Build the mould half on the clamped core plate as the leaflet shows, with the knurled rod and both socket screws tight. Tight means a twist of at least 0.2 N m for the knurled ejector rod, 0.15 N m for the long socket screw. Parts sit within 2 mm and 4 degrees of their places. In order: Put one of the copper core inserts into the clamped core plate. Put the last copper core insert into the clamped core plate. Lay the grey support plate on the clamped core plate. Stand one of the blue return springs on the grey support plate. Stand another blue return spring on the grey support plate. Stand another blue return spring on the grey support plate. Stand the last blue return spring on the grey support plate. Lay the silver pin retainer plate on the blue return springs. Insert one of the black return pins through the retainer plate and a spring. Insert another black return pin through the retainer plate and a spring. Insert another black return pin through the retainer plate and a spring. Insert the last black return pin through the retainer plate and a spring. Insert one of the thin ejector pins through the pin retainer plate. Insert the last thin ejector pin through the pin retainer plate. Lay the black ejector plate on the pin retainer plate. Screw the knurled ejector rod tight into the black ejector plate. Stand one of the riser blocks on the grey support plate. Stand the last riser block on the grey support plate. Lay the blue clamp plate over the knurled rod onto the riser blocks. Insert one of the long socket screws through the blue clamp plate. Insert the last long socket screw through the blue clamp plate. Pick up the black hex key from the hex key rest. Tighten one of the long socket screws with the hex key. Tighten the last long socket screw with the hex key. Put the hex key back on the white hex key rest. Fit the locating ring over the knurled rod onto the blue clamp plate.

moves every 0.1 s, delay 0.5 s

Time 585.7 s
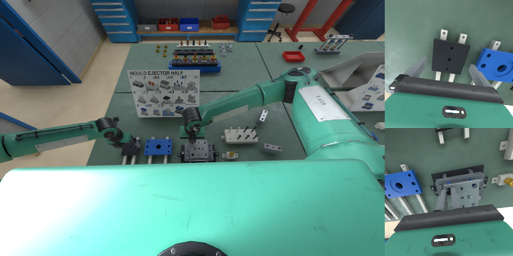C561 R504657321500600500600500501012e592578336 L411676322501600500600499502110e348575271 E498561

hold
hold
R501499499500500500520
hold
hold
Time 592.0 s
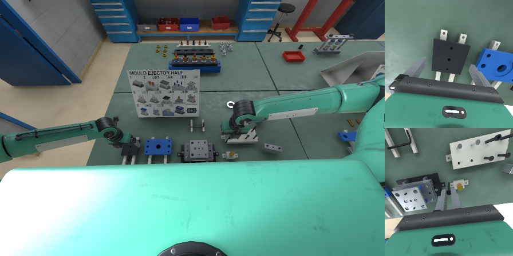C561 R547648321500600501600500500012e635564314 L411676322500600500600500502110e347575271 E498561

R493507494
R499508498
R501504499
hold
hold
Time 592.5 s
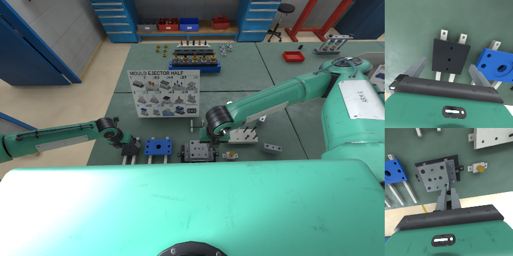C561 R523639308500600501600500500012e611566331 L411676322501600500600499502110e348575271 E498561

hold
R501500497
R501501494
R501502493500500501500
R501502495
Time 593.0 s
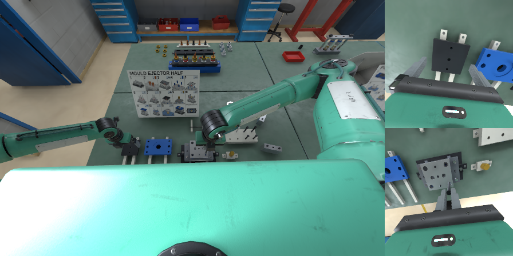C561 R520642306500600500600500501012e607568332 L411676322500600500600500502110e347575271 E498561

R502504498
R501504499
R501503499
R501503499
R501503499
